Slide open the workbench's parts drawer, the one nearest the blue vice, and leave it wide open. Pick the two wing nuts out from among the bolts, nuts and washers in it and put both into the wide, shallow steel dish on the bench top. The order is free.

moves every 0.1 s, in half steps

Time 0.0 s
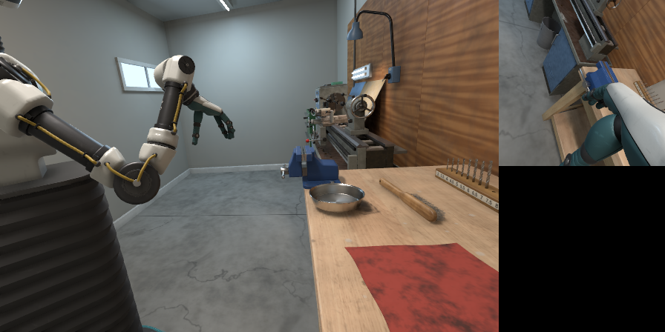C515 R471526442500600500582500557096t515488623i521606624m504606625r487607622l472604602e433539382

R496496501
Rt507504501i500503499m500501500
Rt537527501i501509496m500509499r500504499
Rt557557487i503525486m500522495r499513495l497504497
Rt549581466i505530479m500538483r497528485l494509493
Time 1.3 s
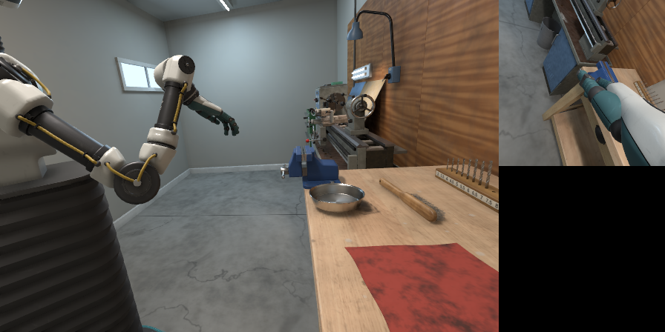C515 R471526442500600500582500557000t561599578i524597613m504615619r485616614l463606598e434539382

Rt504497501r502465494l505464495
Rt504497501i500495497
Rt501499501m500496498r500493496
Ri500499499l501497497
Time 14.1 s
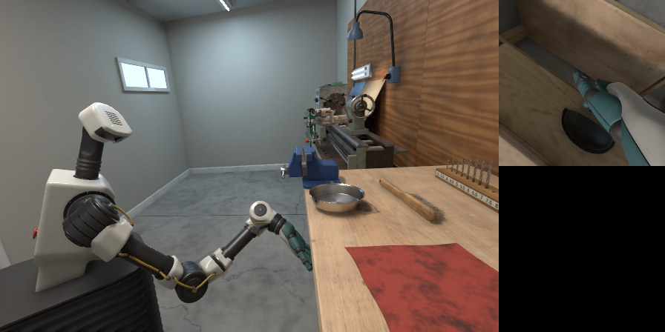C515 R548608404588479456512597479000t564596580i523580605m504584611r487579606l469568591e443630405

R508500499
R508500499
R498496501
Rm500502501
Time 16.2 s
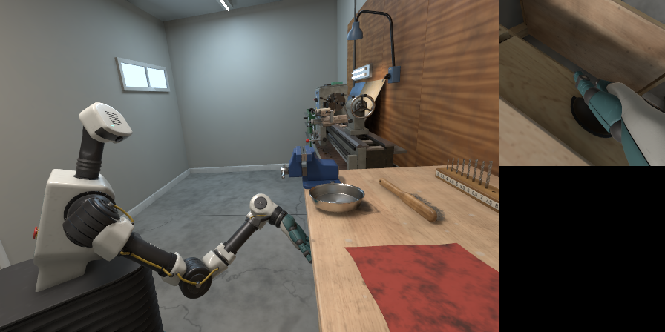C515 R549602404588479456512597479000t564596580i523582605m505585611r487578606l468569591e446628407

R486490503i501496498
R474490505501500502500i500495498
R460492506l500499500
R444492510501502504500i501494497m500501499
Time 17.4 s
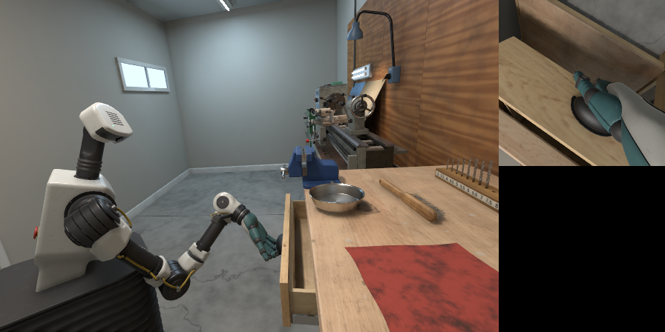C515 R517601409589485456507598482000t564596580i523582605m505584610r487578606l469568591e424637417

R456494508502502506500l499500499
R468492505m499500501
R476494505
R482494504
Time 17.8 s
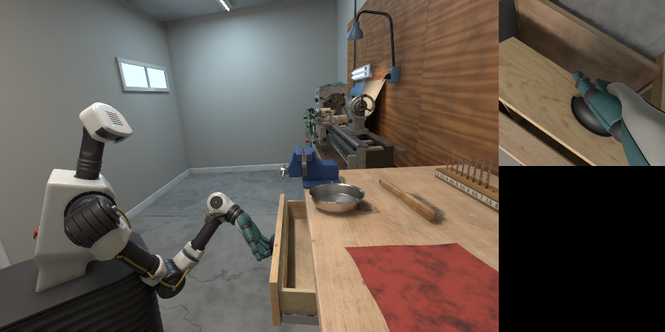C515 R513601410589486456507598482000t564596580i523581605m505583610r487578606l468568591e419637420

R486498503500502506500l499500500
R491506503501502508500m500501502
R492516503502502510500
R494526502503502514500m500503502
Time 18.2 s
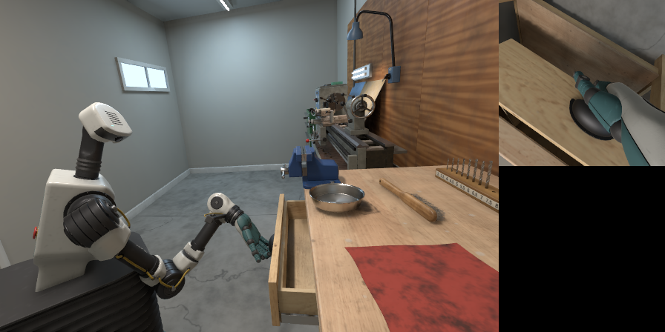C515 R513603410589488456504598483000t564596580i523575605m505582611r487578606l468568591e419637420

R495532504504502516500
R493528505504502516500i501500497m500504502
R489518506503504514500i500502500m500502500l501501500
R481510511502512518500i500505503m500499499
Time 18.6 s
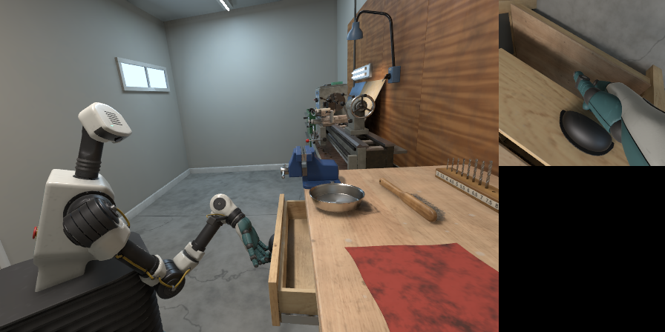C515 R511610411589499454493599485000t564596580i524575602m505585612r487578606l468568591e419637419

R469502520504516522500i499505503
R461494527505518519500i500504502m500499499
R459486528506518515500
R470482522504514511500i500501500
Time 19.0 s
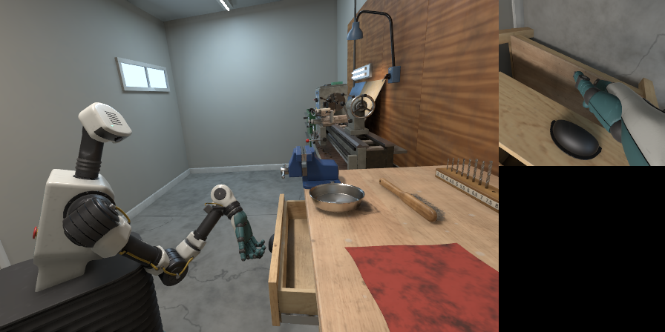C515 R504609415582511444480597489000t564596580i523580605m505584611r487578606l469569591e420633428

R481480513503508508500
R491486505
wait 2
R497496499500500500500
hold
R498492501
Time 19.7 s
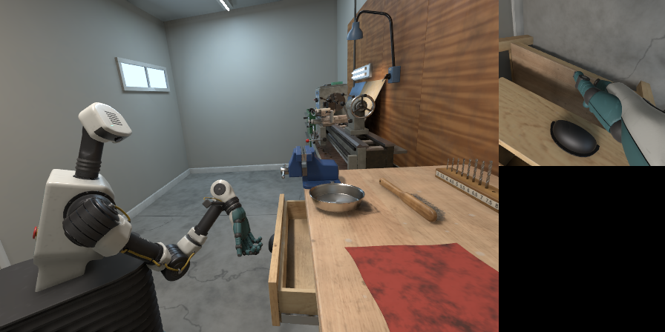C515 R502607417580515441476597491000t564596580i523580605m505584611r487578606l469569591e422630431

R498482501e501486497
R498470501e500472494
R496460500501500497500e496456489
R496456500e493450488
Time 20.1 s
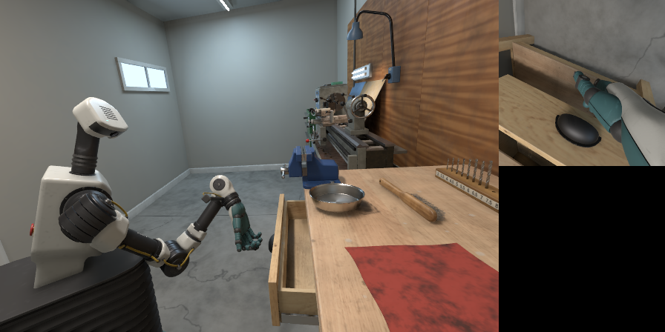C515 R502602417580514441477597492000t564596580i523580605m505584611r487578606l469569591e421625431

R497448499e498442488
R498444501e500440489
R498446501e498442490
R498452501e496444489
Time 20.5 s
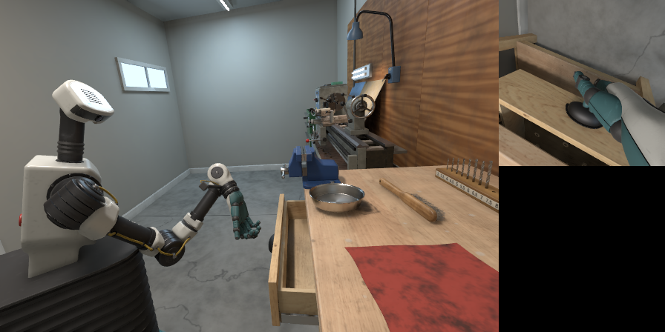C515 R502591417580514441477597492000t564596580i523580605m505584611r487578606l469569591e420612429

R498454501e495446487
R498456501e494446489
R498454501e496446489
R496456501e494448489
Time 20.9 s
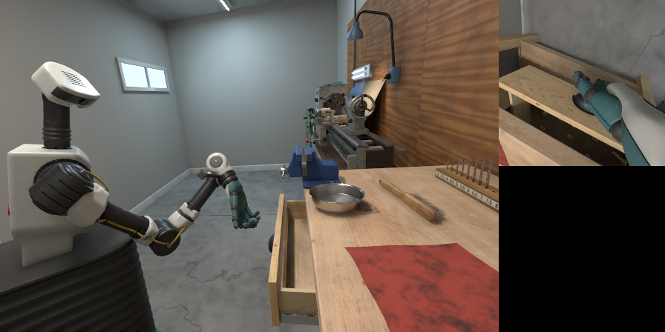C515 R502583417580514441477597492000t564596580i523580605m505584611r487578606l469569591e419601427

R496458501e495448491
R498460501e497450491
R498456501e498448490
R497456499e497448491
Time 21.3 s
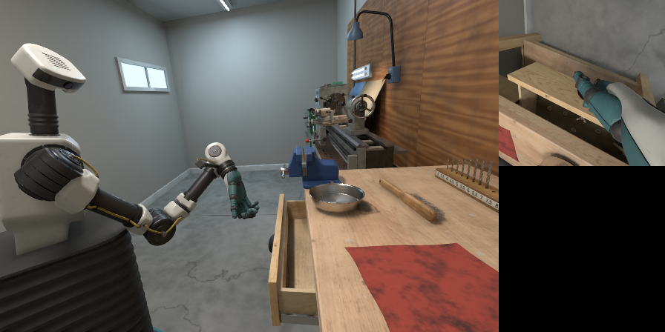C515 R502573417580514441477597492000t564596580i523580605m505584611r487578606l469569591e418590425

R497454499e497448491
R496456501e497450492
R496458501e498450494
R498458501e499452492
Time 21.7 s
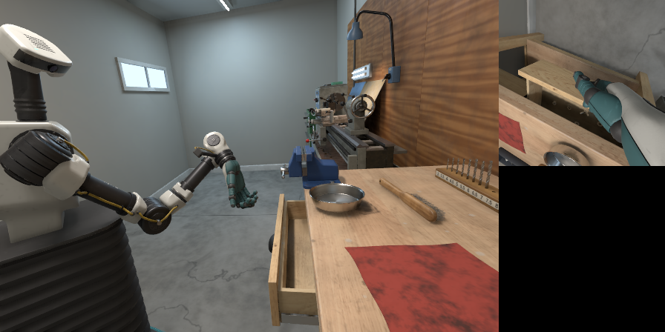C515 R502564417580514441477597492000t564596580i523580605m505584611r487578606l469569591e417579423

R498458501e500450494
R498458501e497450492
R498458501e497448492
R498458501e497450492
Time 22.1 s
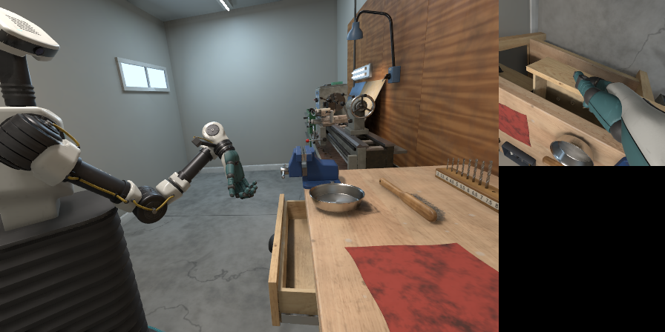C515 R502556417580514441477597492000t564596580i523580605m505584611r487578606l469569591e416568422

R496466501499500503500e497454492
R496478501e497464492
R498486501e498480494
hold
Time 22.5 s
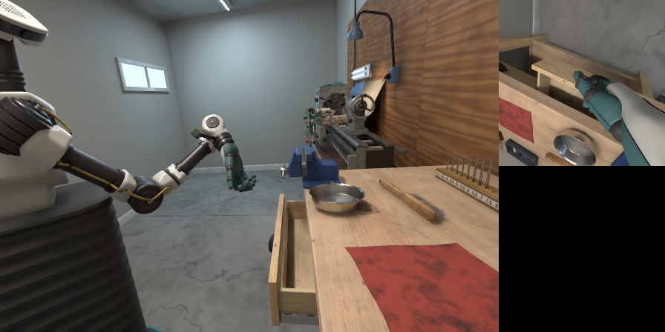C515 R502551417579515441476597491000t564596580i523580605m505584611r487578606l469569591e415561421

hold
hold
hold
hold
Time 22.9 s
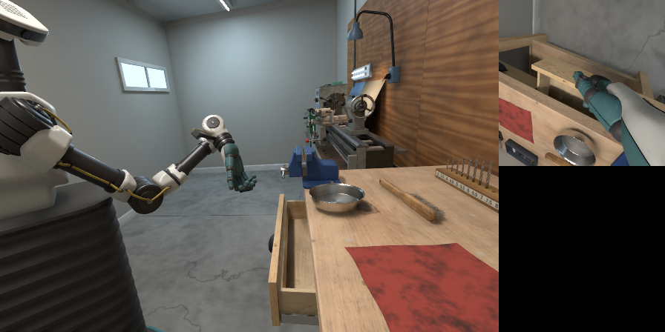C515 R502551417579515441475597491000t564596580i523580605m505584611r487578606l469569591e415561421

Rt502498501i500501502
Rt510482512i498505511m500491497r500496499l500499500
Rt508452531i495514518m500479491r501483493l501492498
Rt483424541i493520515m501466475r502469478l504480490
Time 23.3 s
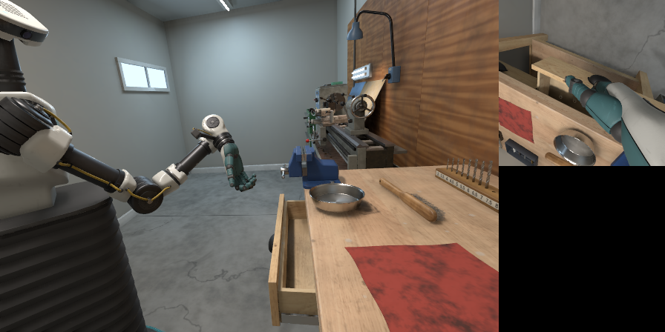C515 R502551417580515441476597491000t574577593i521588617m505574607r487572604l469566590e415561421

Rt445417532i494517507m501470470r503469468l508474478
Rt448443515i497508501m501483477r502482473l506480476
Rt469466499i499503500m501495489l507491482
Rt487485496m500498495r500499494l505497491
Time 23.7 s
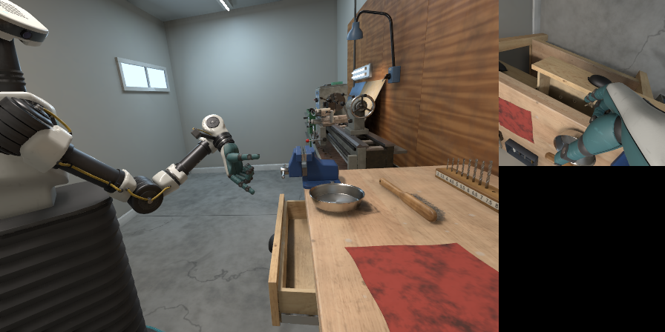C515 R502551417580515441476597491066t522495625i515606624m506544577r490541571l477539565e415561421

Rt493493498r500499495l502500495
R498498501504502499500t495511500i500491501l501500497
R502502499513506500500t498516501i500488501
R508508499525512499500i500486500
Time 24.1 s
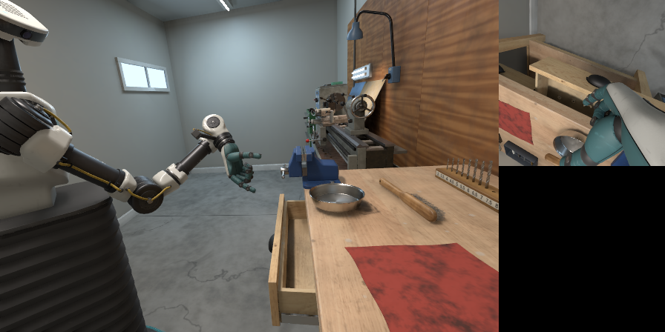C515 R503552417578517440476597496056t515499625i515596625m506543575r490541566l479539559e416561420

R515516499536516500500t500511500i500488500
R520524497542520499500t500513500i500487500
R524528495547520500500t500513500i500487500
R525532493547520500500t500511500i500488500
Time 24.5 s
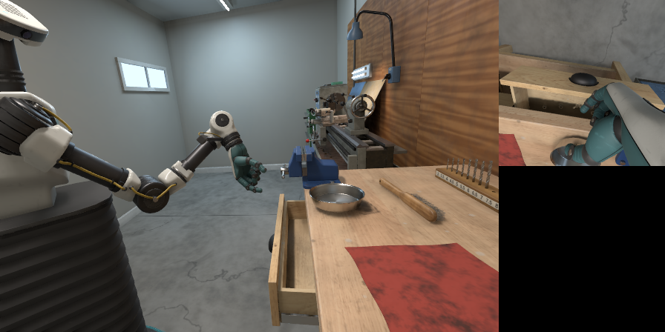C515 R507558416570535438478594527032t515514624i515579625m506543575r490540566l479539559e422559416

R525534493547520500500t500509500i500488500
R525532493547520500500t500508500i500489500
R525530493545520500500t500509500i500495500
R523528494546522502500t500503500i500496500
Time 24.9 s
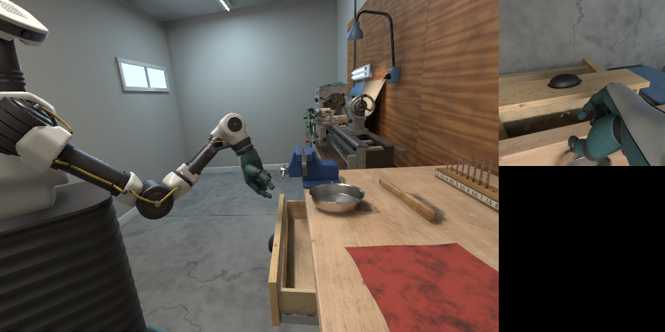C515 R513567414561555443485579560015t515525625i516567625m506543574r490540566l479539559e429560406

R521524492546522504500t500504500
R519520493546520504500t500505498i500493498m500500499
R517520494546520504500t500502500i500499500m500501500
R516518492545520507500t500506499i500494499m500500499
